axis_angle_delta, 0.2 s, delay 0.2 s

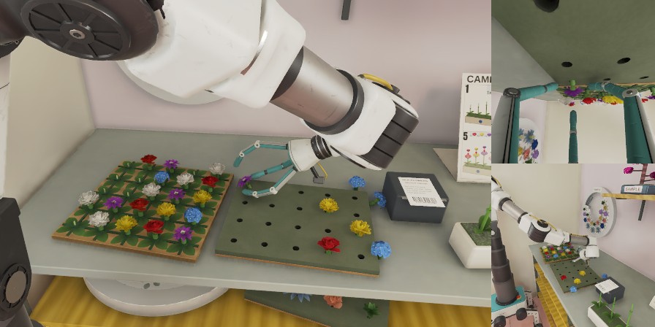R 596 -262 49, 14 83 -54, -80 42 44, 71, tips 0 -42 199, 36 21 199, -36 21 199. Base. Camera -250 -329 604, 85 7 -52, 9 -100 1

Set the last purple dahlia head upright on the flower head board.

position: 0.0 0.0 0.2; rotation: -0.96 -0.01 0.29 6.9; gripper: 7.2; thumb: 0.0 0.0 0.0; index: 0.0 0.0 0.0; middle: 0.0 0.0 0.0
base: 0.0 0.0 0.0
